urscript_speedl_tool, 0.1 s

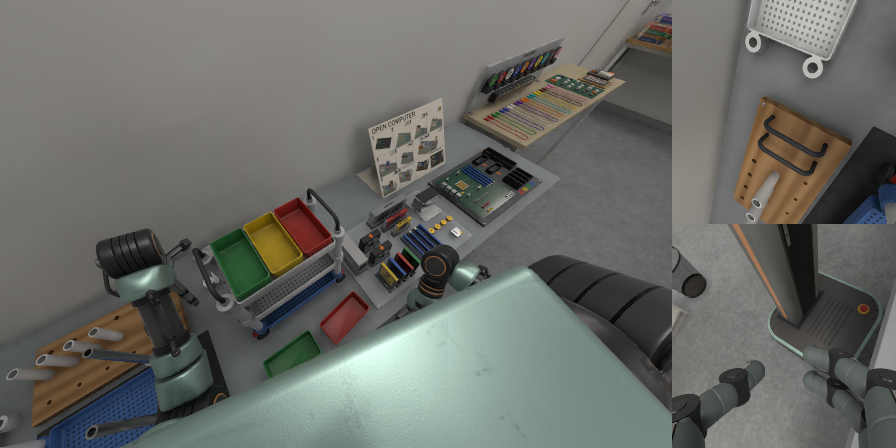R 213 675 99, -14 82 -56, -85 19 49, 30, tips 0 -24 145, 12 23 146, -12 23 147. L -434 556 221, -37 91 18, 72 40 -57, 126, tips 0 94 133, 12 -93 134, -12 -93 134. Base. Head -22 55. Camera 755, 0 82 57, 100 0 0

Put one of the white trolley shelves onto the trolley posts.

speedl(in_tool([0.000, 0.000, 0.000, 0.00, 0.00, 0.00]), a=5) # right
rq_move(195) # right
set_thumb([0.000, 0.000, 0.000]) # right
set_index([0.000, 0.000, 0.000]) # right
set_middle([0.000, 0.000, 0.000]) # right
speedl(in_tool([0.177, -0.095, 0.015, -0.20, 0.43, 0.13]), a=5) # left
rq_move(0) # left
set_thumb([0.000, 0.000, 0.000]) # left
set_index([0.000, 0.000, 0.000]) # left
set_middle([0.000, 0.000, 0.000]) # left
set_base([0.000, 0.000, 0.00])
set_head([0.00, 0.00])
